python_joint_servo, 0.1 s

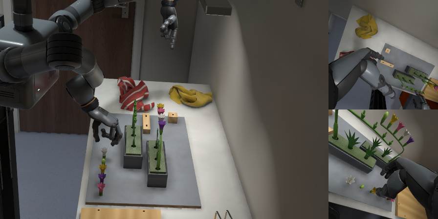R joints 115 53 -113 137 -124 64 -68, 374 -64 152, -1 -7 -100, 100 10 -2, 41, tips 17 18 124, 26 76 125, 6 76 125, -13 41 66. L joints 35 97 -24 71 -61 102 -112, 488 424 388, -11 -85 -52, -26 -48 84, 70, tips 17 12 122, 29 -105 124, 6 -44 75, -13 -41 66. Torso joints 725. Base. Camera 752 -1475 1092, -11 87 -48, 98 18 9
right.servo_j([2.016, 0.918, -1.974, 2.390, -2.156, 1.122, -1.190])
right.gripper.move(0.041)
right.move_thumb(0.017, 0.018, 0.124)
right.move_index(0.026, 0.076, 0.125)
right.move_middle(0.006, 0.076, 0.125)
right.move_ring(-0.013, 0.041, 0.066)
left.servo_j([0.615, 1.698, -0.414, 1.245, -1.060, 1.780, -1.947])
left.gripper.move(0.070)
left.move_thumb(0.017, 0.012, 0.122)
left.move_index(0.029, -0.105, 0.124)
left.move_middle(0.006, -0.044, 0.075)
left.move_ring(-0.013, -0.041, 0.066)
torso.move(0.725)
base.move(0.000, 0.000, 0.000)

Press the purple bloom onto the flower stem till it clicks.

right.servo_j([1.959, 1.039, -2.111, 2.432, -2.361, 1.042, -1.148])
right.gripper.move(0.042)
right.move_index(0.026, 0.075, 0.125)
right.move_middle(0.006, 0.075, 0.125)
right.move_ring(-0.013, 0.041, 0.067)
left.servo_j([0.612, 1.699, -0.414, 1.246, -1.060, 1.778, -1.949])
left.gripper.move(0.071)
left.move_middle(0.006, -0.044, 0.074)
torso.move(0.727)
